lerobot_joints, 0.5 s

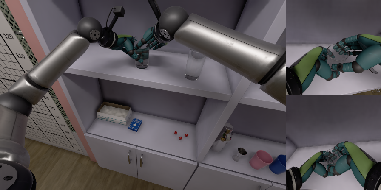R joints 100 -9 -84 64 63 -51 102, 598 313 625, 0 73 -68, 100 -1 -1, 53, tips 16 17 124, 21 84 125, 5 85 125, -12 81 121, -28 88 110. L joints 48 61 -23 106 69 -68 66, 600 314 572, 26 -63 -73, -92 -39 1, 51, tips 15 -15 124, 20 -80 125, 4 -81 125, -12 -75 122, -28 -76 109. Camera 123 41 858, 65 36 -67, 49 -87 0
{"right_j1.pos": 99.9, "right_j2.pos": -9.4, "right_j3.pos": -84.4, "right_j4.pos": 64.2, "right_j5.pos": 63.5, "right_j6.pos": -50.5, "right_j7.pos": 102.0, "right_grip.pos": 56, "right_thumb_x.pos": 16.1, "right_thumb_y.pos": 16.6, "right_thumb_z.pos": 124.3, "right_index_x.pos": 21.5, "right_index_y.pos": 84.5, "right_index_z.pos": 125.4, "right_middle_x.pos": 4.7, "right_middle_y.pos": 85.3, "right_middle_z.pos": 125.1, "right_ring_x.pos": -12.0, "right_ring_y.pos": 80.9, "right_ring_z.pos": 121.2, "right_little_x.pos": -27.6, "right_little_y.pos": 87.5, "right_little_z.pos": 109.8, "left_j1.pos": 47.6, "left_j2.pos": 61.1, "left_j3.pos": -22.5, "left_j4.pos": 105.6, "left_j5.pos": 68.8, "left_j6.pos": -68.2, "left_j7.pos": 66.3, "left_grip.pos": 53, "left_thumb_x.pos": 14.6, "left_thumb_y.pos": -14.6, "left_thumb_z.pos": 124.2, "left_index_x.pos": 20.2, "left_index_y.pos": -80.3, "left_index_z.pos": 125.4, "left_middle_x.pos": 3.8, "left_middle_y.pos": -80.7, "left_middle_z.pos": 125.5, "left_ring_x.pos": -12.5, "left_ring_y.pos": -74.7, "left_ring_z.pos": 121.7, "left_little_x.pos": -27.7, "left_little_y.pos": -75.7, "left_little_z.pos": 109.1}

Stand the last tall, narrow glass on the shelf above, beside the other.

{"right_j1.pos": 99.0, "right_j2.pos": -9.6, "right_j3.pos": -85.0, "right_j4.pos": 64.0, "right_j5.pos": 62.5, "right_j6.pos": -49.8, "right_j7.pos": 102.8, "right_grip.pos": 40, "right_thumb_x.pos": 16.0, "right_thumb_y.pos": 53.6, "right_thumb_z.pos": 112.3, "right_index_x.pos": 20.2, "right_index_y.pos": 62.8, "right_index_z.pos": 122.5, "right_middle_x.pos": 4.9, "right_middle_y.pos": 72.4, "right_middle_z.pos": 123.1, "right_ring_x.pos": -11.7, "right_ring_y.pos": 75.5, "right_ring_z.pos": 120.8, "right_little_x.pos": -27.7, "right_little_y.pos": 88.6, "right_little_z.pos": 109.7, "left_j1.pos": 46.7, "left_j2.pos": 61.3, "left_j3.pos": -22.6, "left_j4.pos": 106.2, "left_j5.pos": 67.7, "left_j6.pos": -67.6, "left_j7.pos": 67.6, "left_grip.pos": 37, "left_thumb_x.pos": 19.5, "left_thumb_y.pos": -53.7, "left_thumb_z.pos": 113.1, "left_index_x.pos": 19.4, "left_index_y.pos": -58.1, "left_index_z.pos": 120.4, "left_middle_x.pos": 4.7, "left_middle_y.pos": -67.2, "left_middle_z.pos": 122.3, "left_ring_x.pos": -11.5, "left_ring_y.pos": -70.2, "left_ring_z.pos": 120.9, "left_little_x.pos": -27.5, "left_little_y.pos": -75.3, "left_little_z.pos": 109.2}
